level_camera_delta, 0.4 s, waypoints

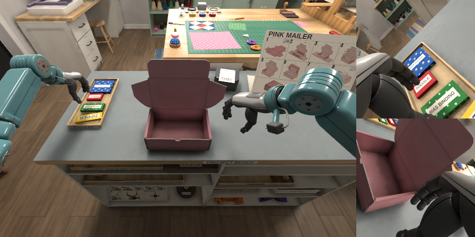R 179 376 322, -3 100 5, -57 -6 82, 50, tips 15 14 125, 21 79 125, 4 79 126. L -405 437 526, 1 100 1, -2 1 -100, 55, tips 15 -12 124, 21 -82 125, 4 -82 125. Base. Head 0 48. Camera 1330, 0 74 67, 100 0 0

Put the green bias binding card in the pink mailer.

R500500500500500500501t500500500i500500500m500500500 L500576506500496501501t500500500i500500500m500500500 B500500500
